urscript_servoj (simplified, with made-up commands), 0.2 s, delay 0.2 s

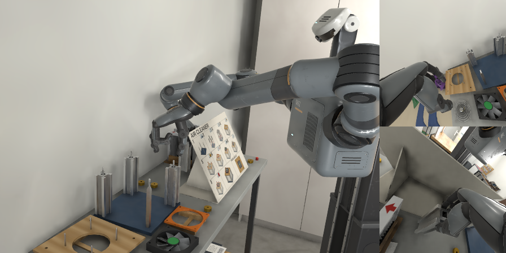R joints 45 84 -54 80 121 -102 -129, 444 -480 158, 0 -1 -100, -71 71 -1, 12, tips 15 25 123, 25 62 124, 6 44 66, -13 40 58. L joints 121 78 -112 128 76 -51 70, 560 119 353, 0 0 -100, -98 20 0, 31, tips 17 -13 124, 26 -79 125, 6 -43 74, -13 -40 67. Torso joints 752. Base. Camera 615 1024 697, -12 -95 -29, -99 10 6
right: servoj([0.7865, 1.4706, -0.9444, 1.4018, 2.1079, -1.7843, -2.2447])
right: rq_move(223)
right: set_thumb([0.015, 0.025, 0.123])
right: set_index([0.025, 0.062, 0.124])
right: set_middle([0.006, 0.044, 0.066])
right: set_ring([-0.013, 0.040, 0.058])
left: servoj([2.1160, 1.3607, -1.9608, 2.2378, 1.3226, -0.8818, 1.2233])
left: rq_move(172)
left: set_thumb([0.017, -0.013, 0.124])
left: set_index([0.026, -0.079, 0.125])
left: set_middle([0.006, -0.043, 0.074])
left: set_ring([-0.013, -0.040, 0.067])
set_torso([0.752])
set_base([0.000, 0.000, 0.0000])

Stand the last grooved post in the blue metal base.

right: servoj([0.9227, 1.5980, -0.9193, 1.4425, 2.2511, -1.9021, -2.0859])
right: rq_move(255)
right: set_thumb([0.020, 0.046, 0.117])
right: set_index([0.023, 0.043, 0.116])
right: set_middle([0.006, 0.045, 0.064])
right: set_ring([-0.013, 0.041, 0.058])
left: servoj([2.1197, 1.3623, -1.9584, 2.2364, 1.3304, -0.8844, 1.2180])
left: set_thumb([0.016, -0.013, 0.124])
left: set_middle([0.006, -0.044, 0.074])
set_torso([0.750])
set_base([0.000, 0.000, -0.0005])
